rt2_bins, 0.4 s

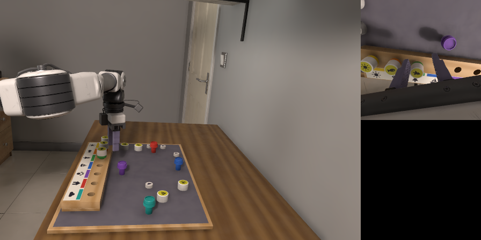R 654 35 94, 1 0 -100, 10 -100 0, 45. Base. Camera 478 -851 459, 41 87 -28, 91 -41 9

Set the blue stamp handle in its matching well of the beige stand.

0 196 101 125 128 128 128 151 128 128 128
